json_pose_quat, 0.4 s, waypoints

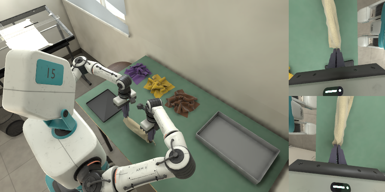R 385 -153 102, -15 0 -99, 99 1 -15, 3. L 382 65 102, -14 0 -99, -99 0 14, 3. Base. Camera 82 -532 1025, 40 52 -76, 74 -67 -7
{"right": {"position": [0.385, -0.153, 0.102], "rotation": [0.053, -0.702, -0.708, 0.055], "gripper": 0.003}, "left": {"position": [0.382, 0.065, 0.102], "rotation": [0.051, 0.707, -0.704, -0.051], "gripper": 0.003}, "base": [0.000, 0.000, 0.000]}

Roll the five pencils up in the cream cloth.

{"right": {"position": [0.348, -0.153, 0.103], "rotation": [0.105, -0.696, -0.702, 0.107], "gripper": 0.000}, "left": {"position": [0.345, 0.065, 0.103], "rotation": [0.103, 0.701, -0.698, -0.104], "gripper": 0.000}}
